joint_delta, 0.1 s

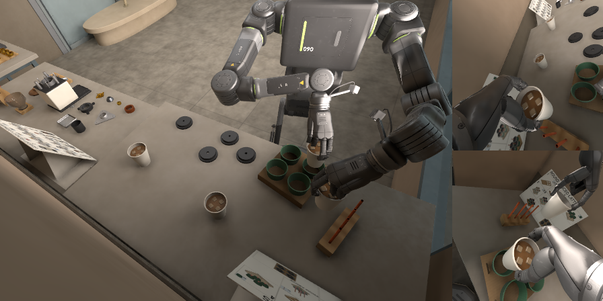R joints 70 15 -81 116 37 -94 78, 395 48 195, 0 0 -100, 97 26 0, 72, tips 15 4 125, 24 92 125, 6 92 126, -10 43 56, -22 42 51. L joints 72 15 -41 59 73 -86 -38, 603 77 279, 0 1 -100, -34 94 1, 72, tips 15 -5 125, 24 -92 125, 6 -91 125, -10 -42 56, -22 -41 51. Torso joints 386. Base. Camera 966 -58 847, -58 -24 -78, -28 96 -9

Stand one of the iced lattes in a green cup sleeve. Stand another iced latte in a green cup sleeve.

R501500500503500499501485t500511501i500494501m500494500r500500500l501499501 L500500500502500499502485t500490500i499505501m500505499r500500500l500500500 B500500500
